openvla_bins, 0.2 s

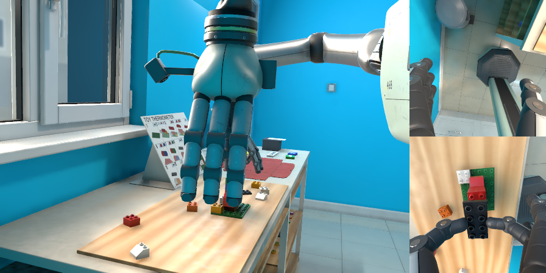R 89 85 1138, -5 99 13, 95 9 -31, 25, tips 0 -23 130, 23 79 145, 0 19 130, -23 79 145. L 22 43 439, -5 99 12, 20 -11 97, 126, tips 0 76 145, 23 -74 147, 0 -74 147, -23 -74 147. Base. Camera 373, 5 -99 -12

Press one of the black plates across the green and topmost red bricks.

128 130 127 128 126 128 20 128 128 128 128 128 128 128 128 128 128 128 128 128 128 128 128 128 128 255 128 128 128 128 128 128 128 128 128 128 128 128 128 128 128
